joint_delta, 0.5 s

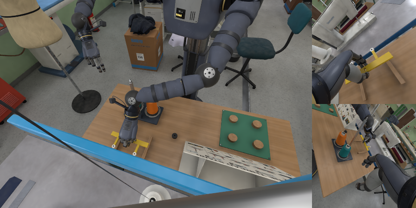R joints 106 83 -121 111 109 -44 -38, 450 -330 261, 0 0 -100, 58 82 0, 62, tips 15 8 125, 24 85 126, 6 85 126, -10 40 66, -21 39 60. L joints 57 1 -76 53 20 -66 76, 662 0 93, 1 0 -100, -97 -24 -1, 17, tips 15 -31 124, 23 -62 125, 6 -62 125, -10 -41 58, -21 -41 52. Torso joints 799. Base. Camera 804 303 758, -47 -37 -80, -55 83 -6

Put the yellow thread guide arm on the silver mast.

R501501501500500498500501t500499500i500500500m500500500r500500500l500500500 L574523512594508506452485t502478492i498512496m500509496r499499499l500500500 T499 B500500500
